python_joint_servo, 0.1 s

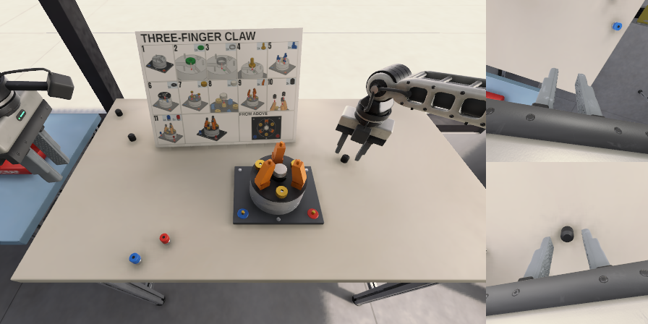R joints 77 45 -96 76 -95 74 62, 510 -289 37, 0 0 -100, -50 -87 0, 42. L joints 96 78 -91 125 94 -94 -34, 339 313 199, 0 0 -100, -99 -15 0, 26. Torso joints 477. Base. Head 0 52. Camera 115 0 493, 62 0 -78, 0 -100 0
right.servo_j([1.346, 0.792, -1.668, 1.332, -1.661, 1.286, 1.085])
right.gripper.move(0.042)
left.servo_j([1.678, 1.368, -1.587, 2.190, 1.638, -1.636, -0.591])
left.gripper.move(0.026)
torso.move(0.477)
base.move(0.000, 0.000, 0.000)
head.move(-0.001, 0.902)

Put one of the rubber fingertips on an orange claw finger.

right.servo_j([1.323, 0.782, -1.672, 1.314, -1.670, 1.261, 1.080])
